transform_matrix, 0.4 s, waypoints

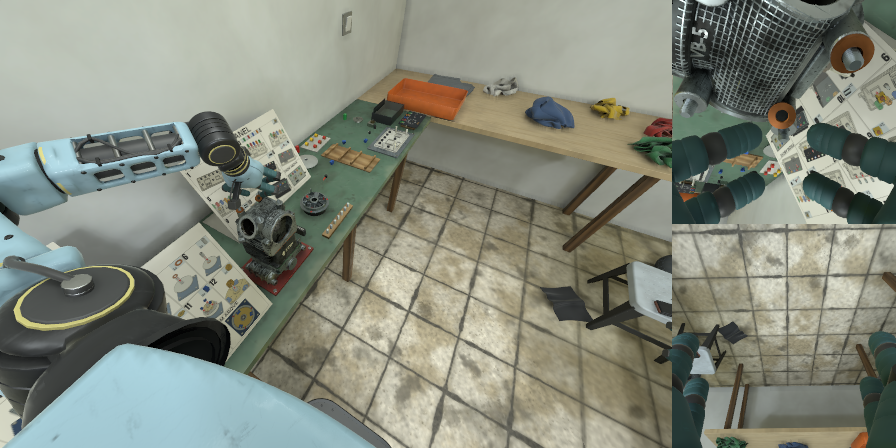R 419 -340 1137, 34 0 -94, 0 100 0, 112, tips 19 -66 131, 19 66 131, -19 66 131, -19 -66 131. L 430 465 1042, 40 20 -89, -45 89 0, 24, tips 19 20 109, 19 -20 109, -19 -20 109, -19 20 109. Base. Head 31 49. Camera 119 41 1464, 56 34 -75, 52 -85 0
right matrix: -0.941 0.001 0.338 0.419 0.002 1.000 0.003 -0.340 -0.338 0.003 -0.941 1.137; gripper: 0.112; thumb: 0.019 -0.066 0.131; index: 0.019 0.066 0.131; middle: -0.019 0.066 0.131; ring: -0.019 -0.066 0.131
left matrix: -0.799 -0.449 0.400 0.430 -0.401 0.893 0.203 0.465 -0.448 0.002 -0.894 1.042; gripper: 0.024; thumb: 0.019 0.020 0.109; index: 0.019 -0.020 0.109; middle: -0.019 -0.020 0.109; ring: -0.019 0.020 0.109
base: 0.000 0.000 0.000
head: 0.548 0.850

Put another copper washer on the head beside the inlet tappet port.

right matrix: -0.941 0.001 0.339 0.419 0.002 1.000 0.002 -0.340 -0.339 0.003 -0.941 1.137
left matrix: -0.796 -0.454 0.400 0.436 -0.407 0.891 0.202 0.467 -0.448 -0.002 -0.894 1.026; middle: -0.019 -0.021 0.109
